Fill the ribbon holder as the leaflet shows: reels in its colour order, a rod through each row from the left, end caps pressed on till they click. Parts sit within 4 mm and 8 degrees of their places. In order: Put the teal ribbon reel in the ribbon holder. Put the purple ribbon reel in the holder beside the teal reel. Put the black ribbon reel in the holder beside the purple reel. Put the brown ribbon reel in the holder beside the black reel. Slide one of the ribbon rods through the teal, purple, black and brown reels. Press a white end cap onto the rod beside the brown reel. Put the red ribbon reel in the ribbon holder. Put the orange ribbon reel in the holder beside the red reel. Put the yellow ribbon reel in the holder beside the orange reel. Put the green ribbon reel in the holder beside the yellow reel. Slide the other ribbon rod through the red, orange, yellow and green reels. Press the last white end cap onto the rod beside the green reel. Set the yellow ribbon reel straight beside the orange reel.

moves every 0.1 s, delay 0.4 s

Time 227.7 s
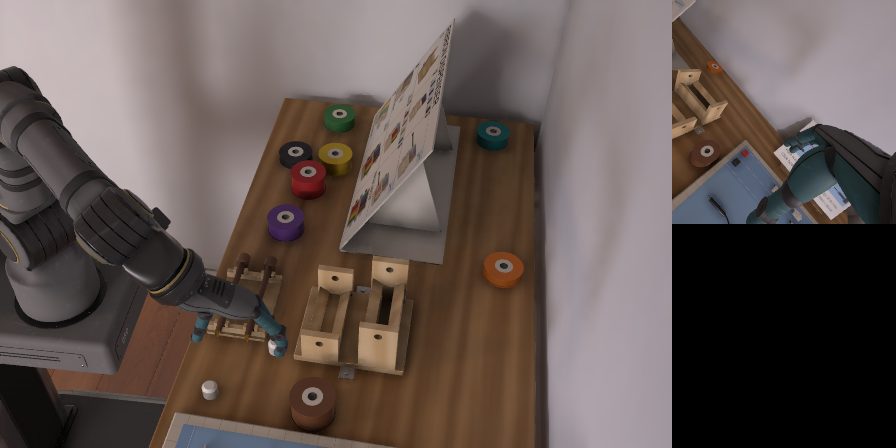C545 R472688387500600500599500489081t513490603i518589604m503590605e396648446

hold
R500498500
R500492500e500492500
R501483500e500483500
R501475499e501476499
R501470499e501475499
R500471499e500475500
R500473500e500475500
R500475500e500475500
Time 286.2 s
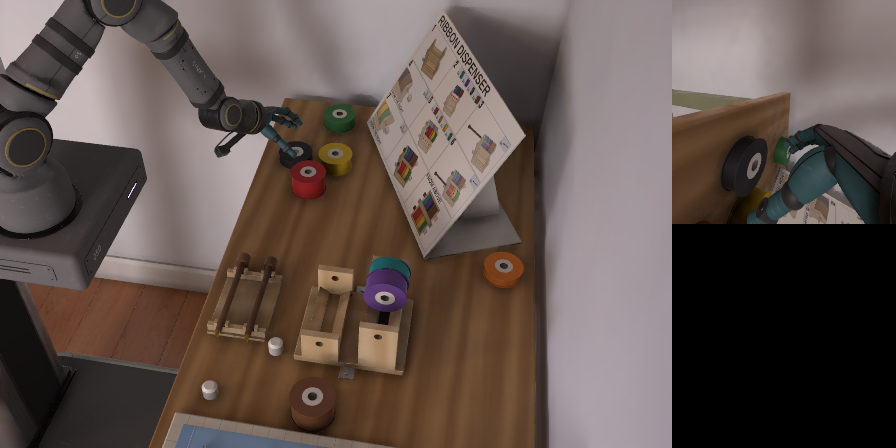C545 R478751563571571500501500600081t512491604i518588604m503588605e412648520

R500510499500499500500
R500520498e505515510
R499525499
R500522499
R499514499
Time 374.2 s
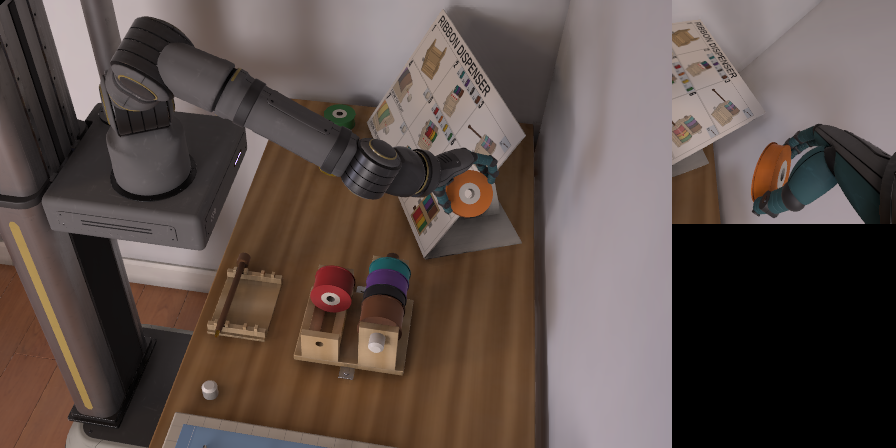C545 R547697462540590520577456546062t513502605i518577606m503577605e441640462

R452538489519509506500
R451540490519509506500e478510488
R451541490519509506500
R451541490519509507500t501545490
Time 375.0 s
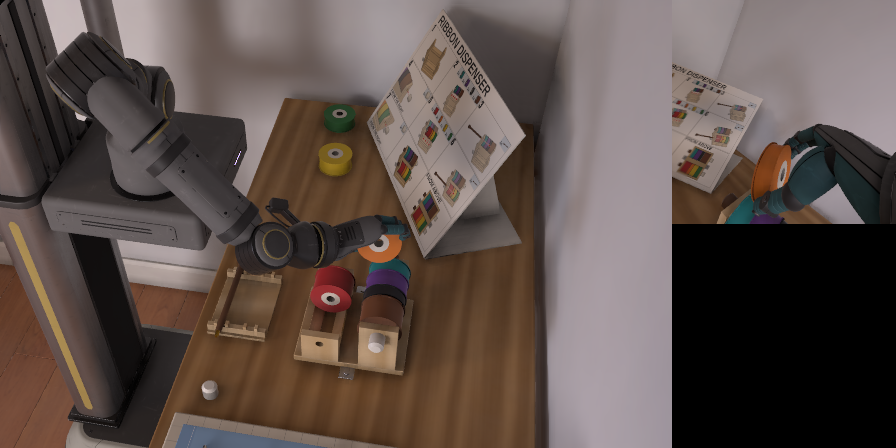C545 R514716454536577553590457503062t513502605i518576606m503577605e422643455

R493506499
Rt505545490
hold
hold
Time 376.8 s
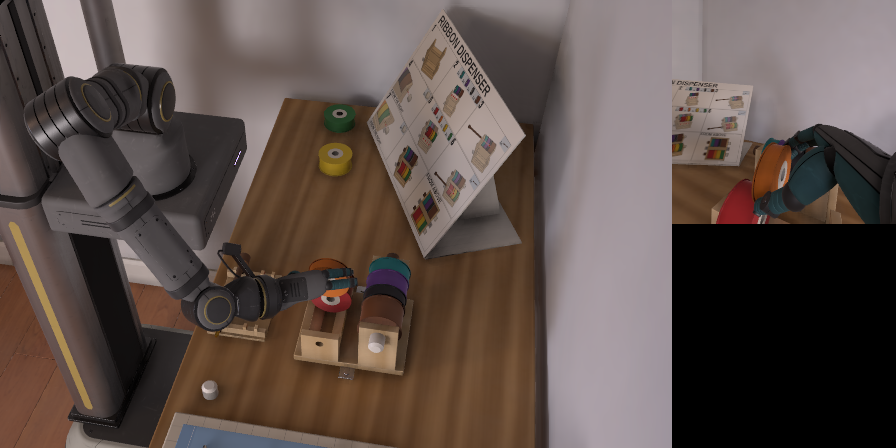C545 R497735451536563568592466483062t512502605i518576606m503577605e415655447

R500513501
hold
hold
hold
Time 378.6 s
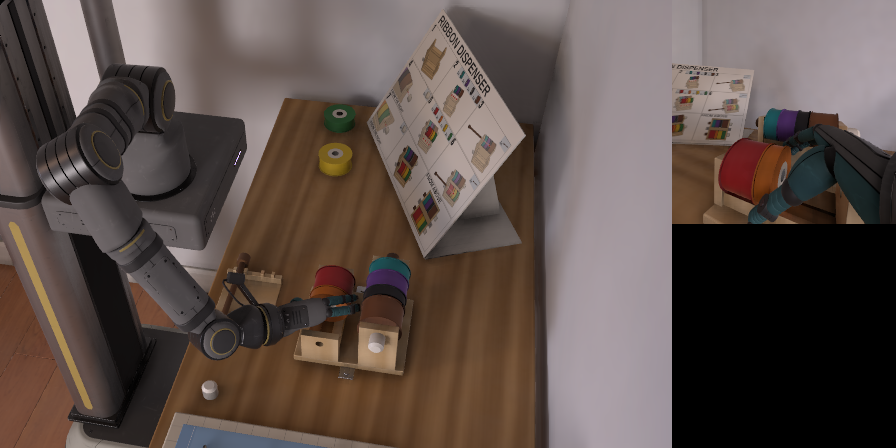C545 R497750452537563569592466482081t513493604i518586605m503587605e417667442

R501497500
R501485500
R501470501499500500500
R502456507496500501500
R505449514491500501500
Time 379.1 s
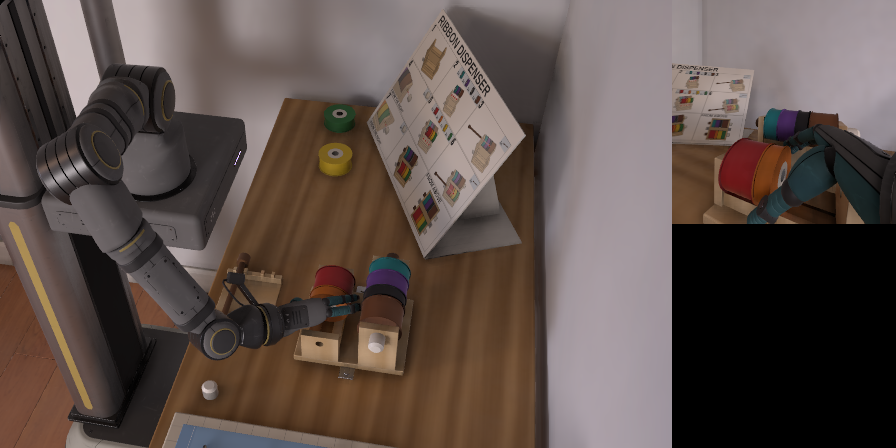C545 R497750452537563569592466482081t513491604i518588605m503588605e417667442

R512451521486500502500
R521457523482500503500
R535467516481500503500
R548473507481500503500
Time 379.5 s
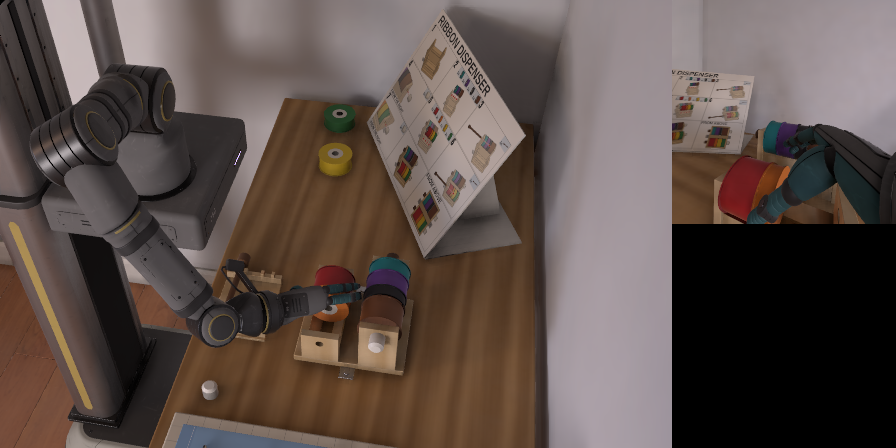C545 R497741452536564567592466483081t513491604i518588605m503588605e416659445

R557478500482501502500
R560480499483501502500
R560485505483501502500
R559490514483501502500
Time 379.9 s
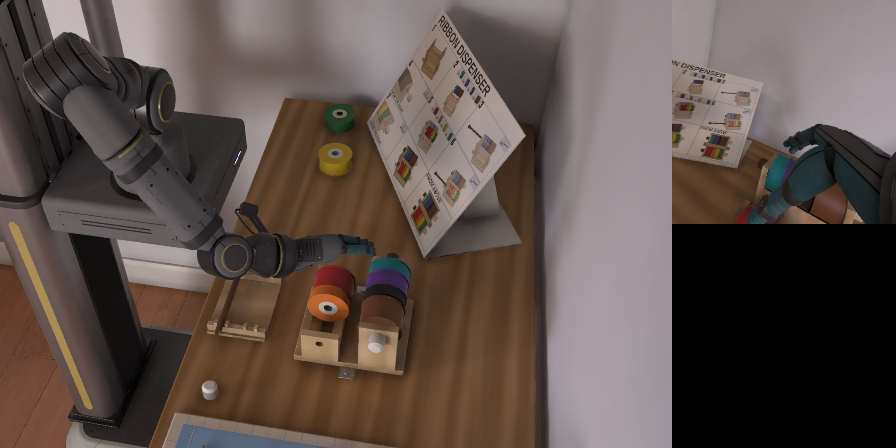C545 R504725459534578552594466490081t513491604i518588605m503588605e417641457

R554499527483501502500
R544509538483501502500
R523519545484500503500e504544463
R504523546486501503500e495556455
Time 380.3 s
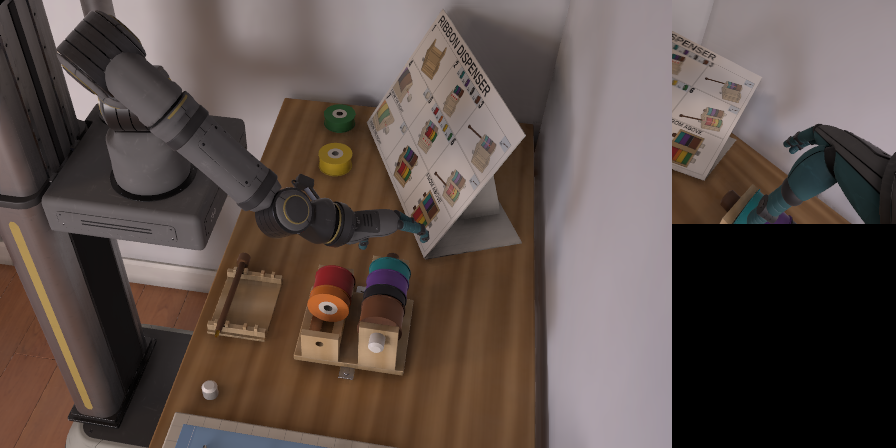C545 R525719459531589534595468497081t513491604i518588605m503588605e428637461

R491523545486501501500e498554464
R486525547487501500500e509543479
R485525543488501500500e516530490
R487521535491501501500e518519497
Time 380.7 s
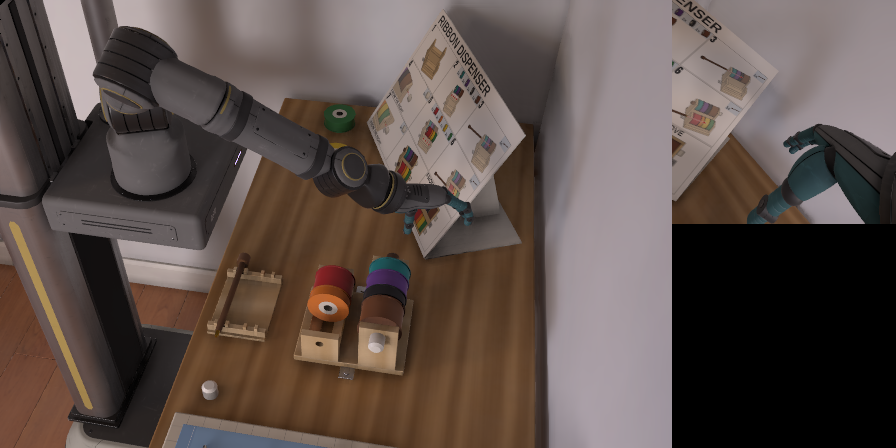C545 R541722472528595514596471503081t513491604i518588605m503588605e436644457

R491513521494500501500
R496507510
R499502503
hold
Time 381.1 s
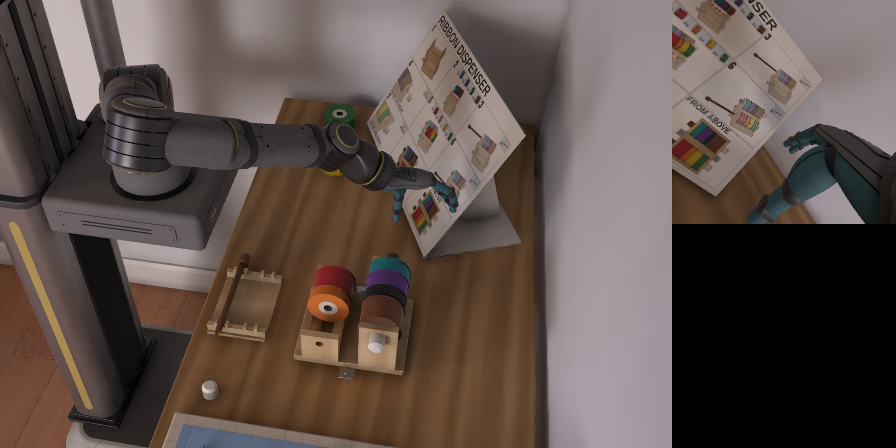C545 R537731488527596498596473507081t513491604i518588605m503588605e438661447

hold
B498501500
B490503500
B476506500
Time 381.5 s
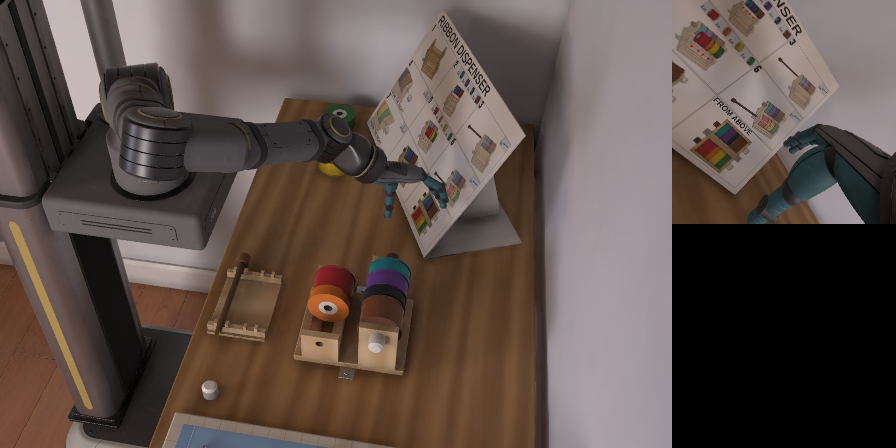C545 R534734493526596492596474508081t513491604i518588605m503588605e441663447

B461509500
B449512500
B443514500
B443515500
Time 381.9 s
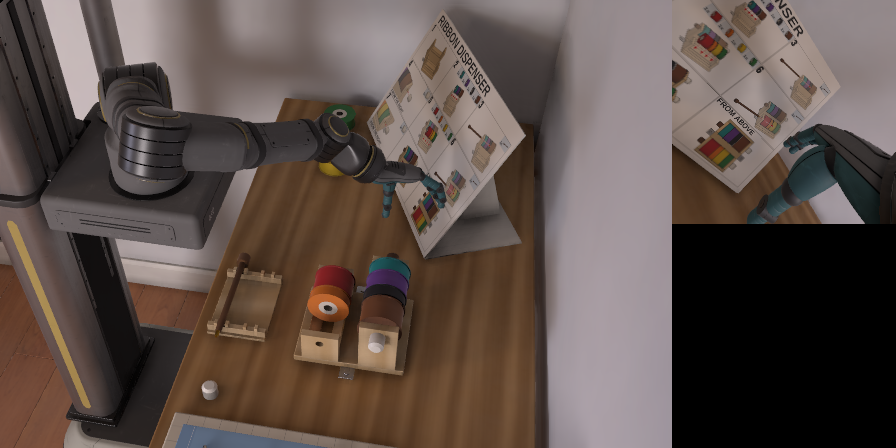C545 R532735494526596493596475508081t513491604i518588605m503588605e440663448

B447514500
B456511500
B469507500
B485503500
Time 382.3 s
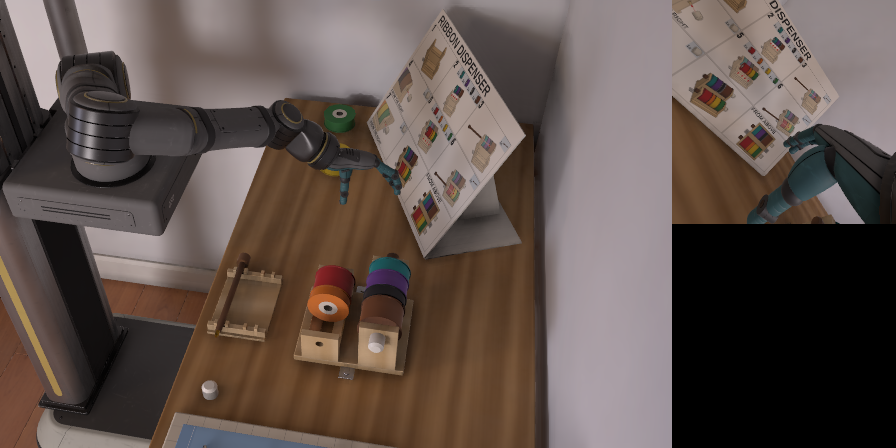C545 R512734503526596493596474508081t513491604i518588605m503588605e422663456

hold
hold
hold
hold
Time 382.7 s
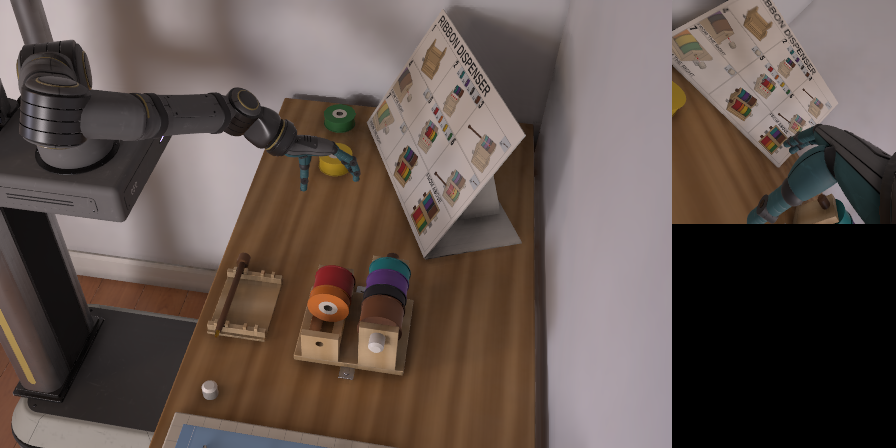C545 R496734511526596492596474508081t513491604i518588605m503588605e405663463

R501503511494500501500
R502507523488500502500
R503511536483500503500e546498525
R503512541480501503500e553501533
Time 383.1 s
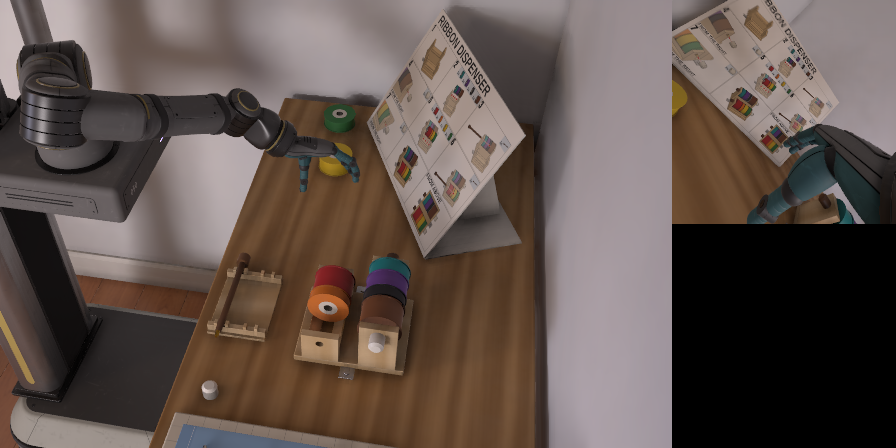C545 R496734510526596493596474508081t513491604i518588605m503588605e404663464

R503512544478501503500e556504542
R503513544478501503500e554505549
R502513544478501503500e550509555
R502513544478500503500e544513558
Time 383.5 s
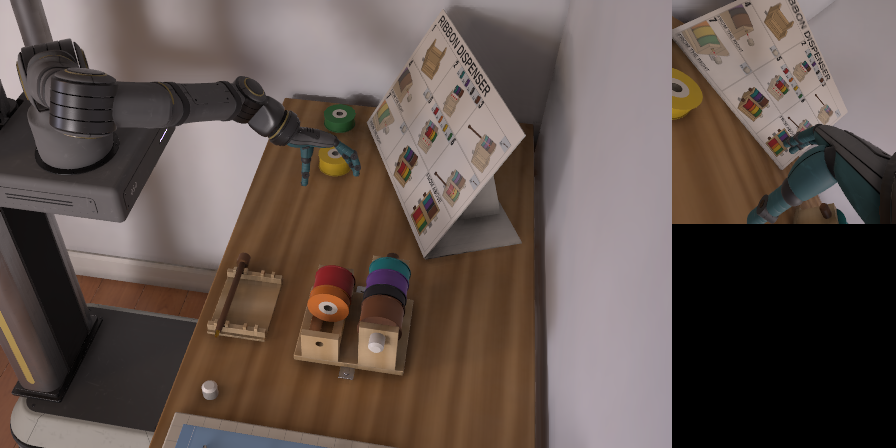C545 R497737519524595478597478512081t513491604i518588605m503588605e413662468

R502513545478500503500e538517562
R502514545478500503500e531519564
R502513544478501503500e525524567
R502513542479500503500
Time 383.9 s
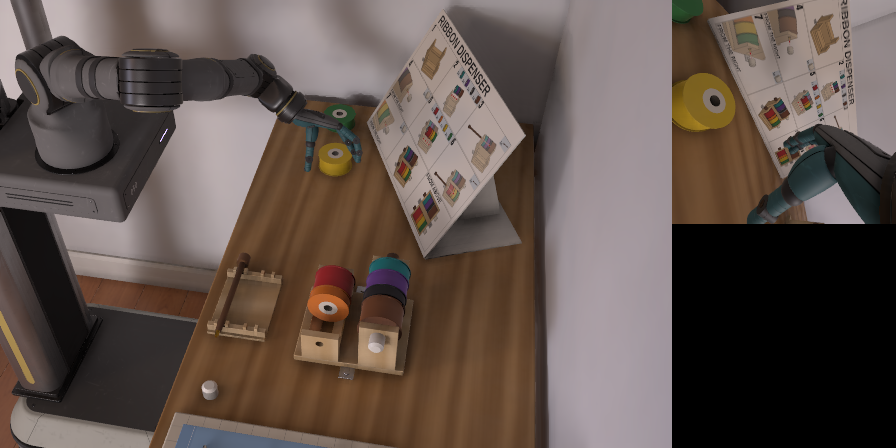C545 R498742534520586452598486515081t513491604i518588605m503588605e433664485

R501511536482500503500
R500509527486500502500
R500505515492500501500
R500502506
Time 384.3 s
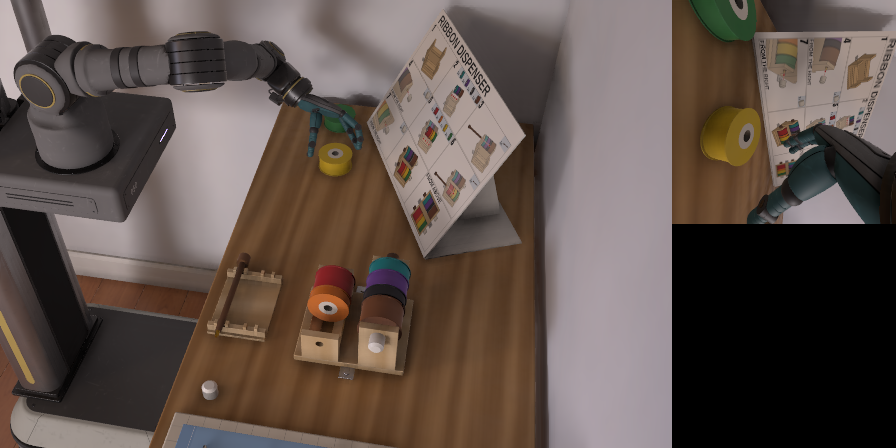C545 R499746550516569430598495517081t513491604i518588605m503588605e445671509

hold
hold
hold
hold
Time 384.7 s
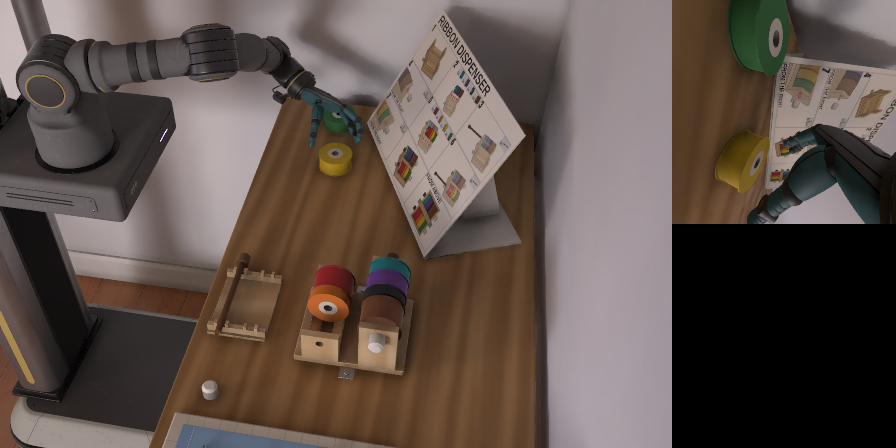C545 R499749559514557419598500517081t513491604i518588605m503588605e447678526

R500499498
hold
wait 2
R500511498
R500523498
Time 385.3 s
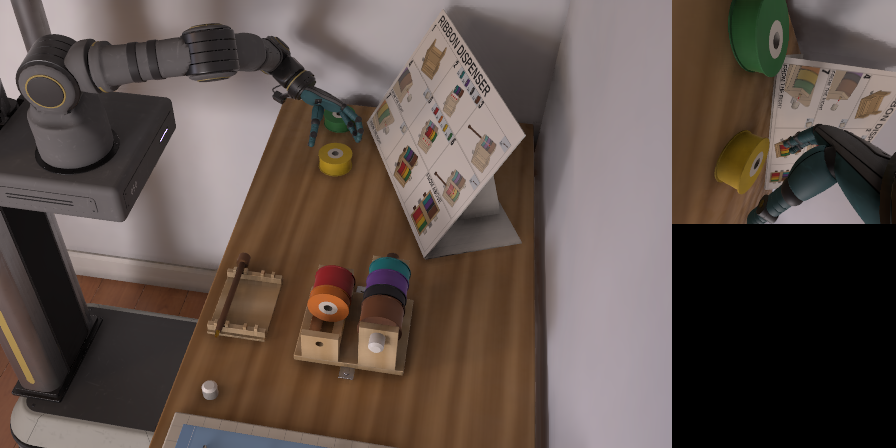C545 R499749559514557419598500518081t513491604i518588605m503588605e447678526

R500530498
R500527499
R500517499
R500508499
hold
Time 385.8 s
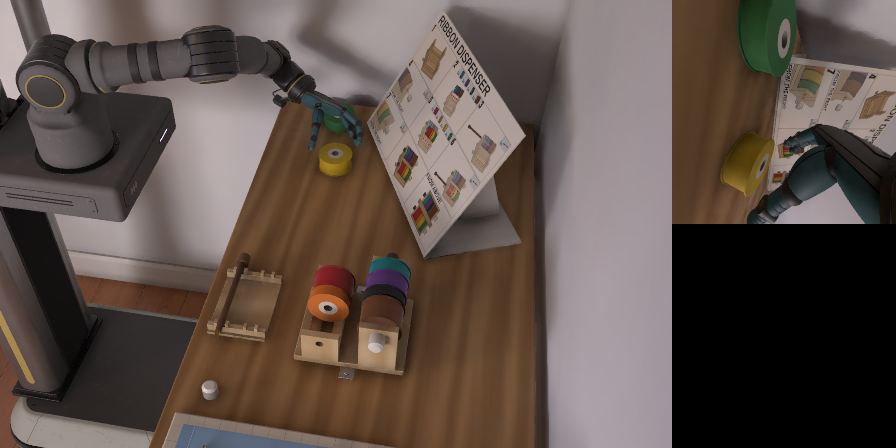C545 R499753558514557419598500518081t513491604i518588605m503588605e447680527

hold
hold
Rt500505501i500493501m500495500
Rt500511501i500488501m500489500
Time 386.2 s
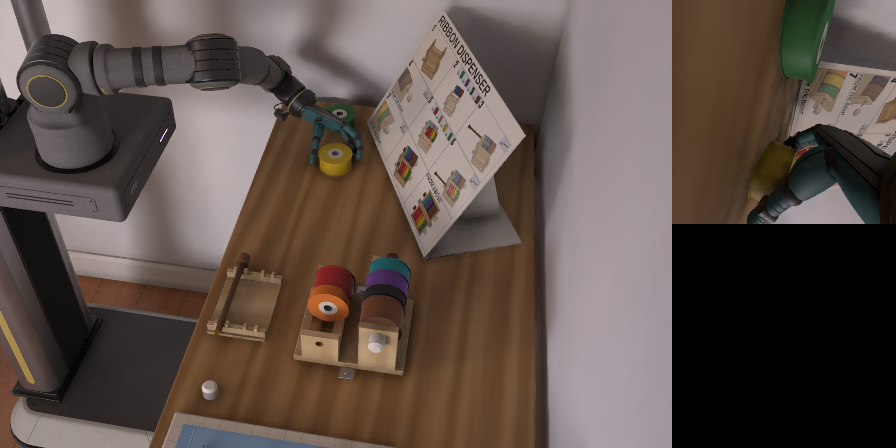C545 R499760558514557419598500518081t513491604i518588605m503588605e447685529

Rt500511501i500488500m500488500
Rt500506501i500496500m500489500
Rt501514503i500491501m500497500
Rt501532502i499480501m500492500
Rt502545495i499471498m500488499
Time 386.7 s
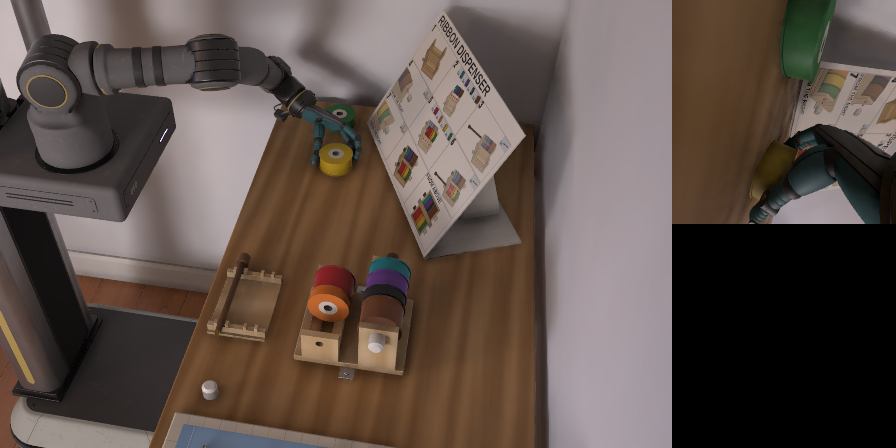C545 R499760558514557419598500518072t512496604i518580606m503581605e447685529

Rt501542495m500487499
R499491496501500500500t502542492i499469496m501484498e501497493
R497476491503500499500e501485482
R495464478508500498500
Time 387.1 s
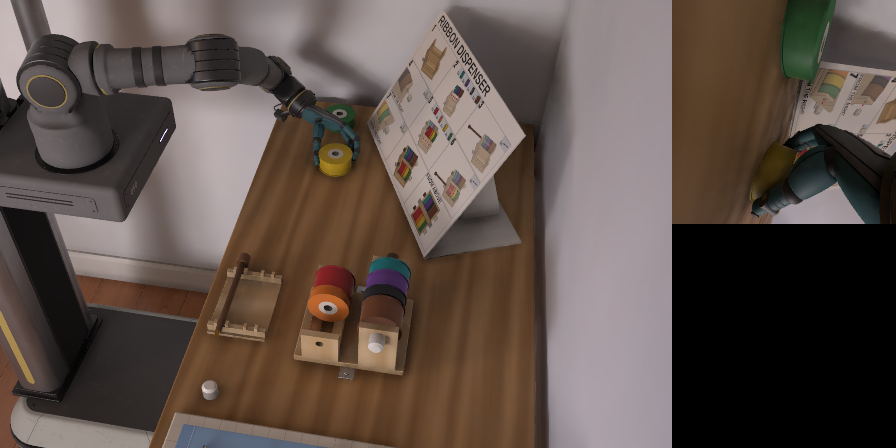C545 R499760558515557419598500518064t513502606i518578606m503578606e447685529

R491460463515500497500
R487461449519501497500e482455427
R484462443521501497500e469456420
R483463442522501497500e456460422
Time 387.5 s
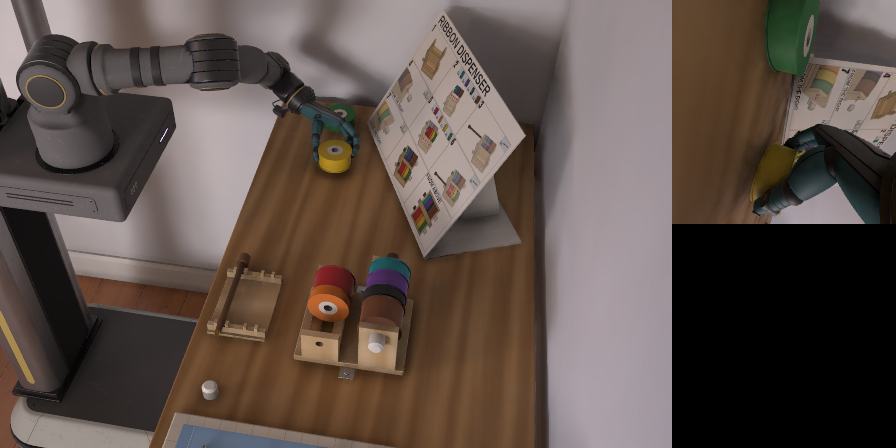C545 R499755557515559421598499518063t512502606i518577606m503578606e448683526

R483464442522501496500e443462425
R484465442522501496500e431468432
R484466442522500496500e420474439
R486469441523500497500e412484448
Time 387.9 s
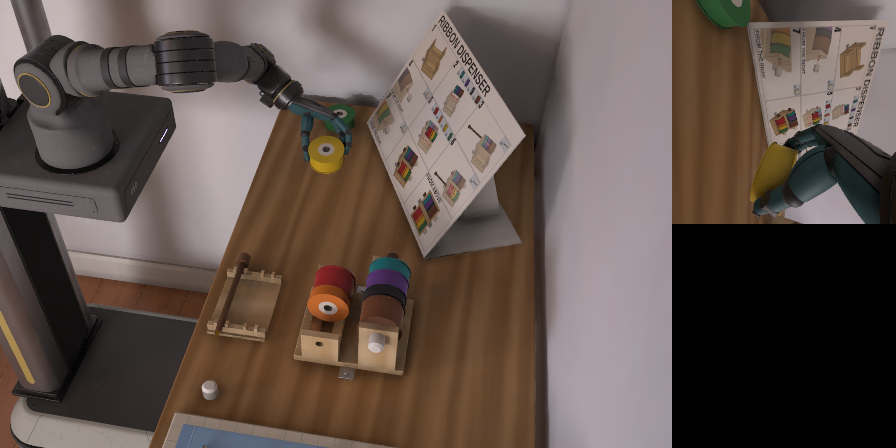C545 R494742539518576437598491517063t512502606i518577606m503577605e442667502

R488472441523500497500e410493459
R492477440523501496500e415502472
R495482440522500496500e425506484
R498488440522500496500e440504494
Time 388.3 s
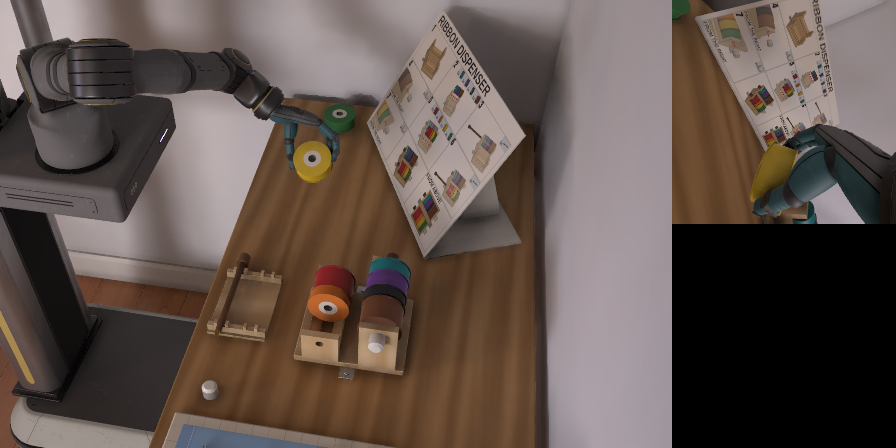C545 R488729519522589461597482513063t512502606i518577606m503577605e418655476

R500492440523500496500e460494504
R503498444522500496500e485476515
R505502449519501496500e516454531
R508502453516501495500e536455535
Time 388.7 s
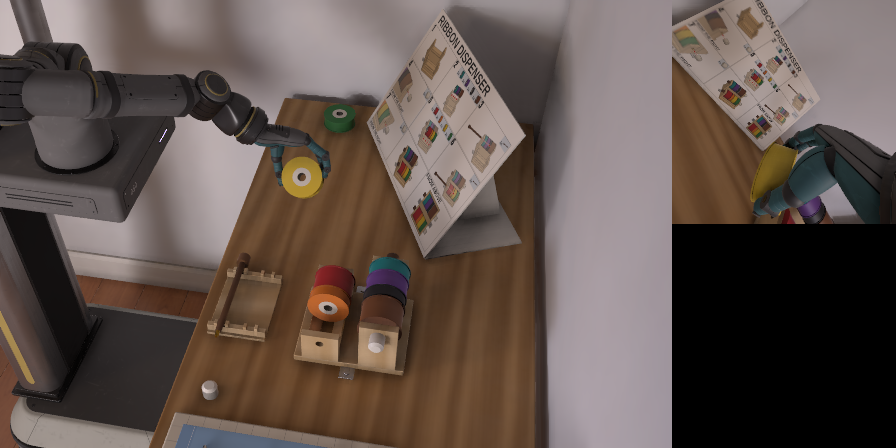C545 R485722498526596488597475506063t512502606i518577606m503577605e387654464

R511502451516501495500e539478520
R513508446519500496500
R514516440522500497500
R515522439522500497500
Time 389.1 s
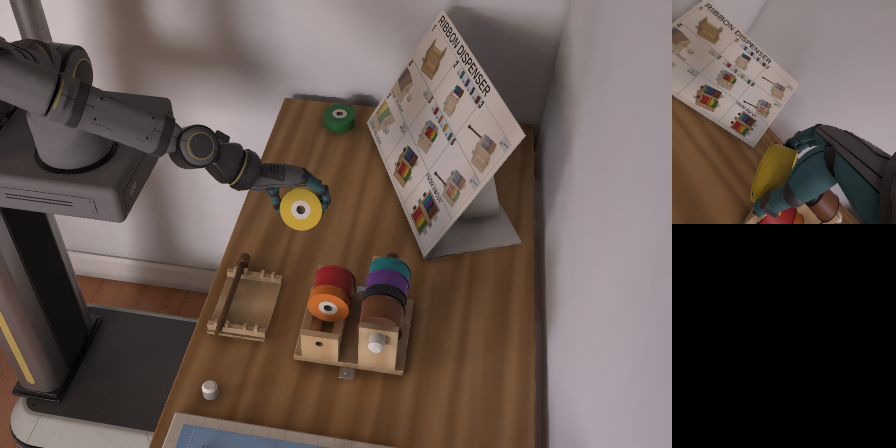C545 R486722479530595513595470499063t512502606i518577606m503577605e380646469

R514522445520500497500
R512518456516501497500
R508511471510501498500
R504505486
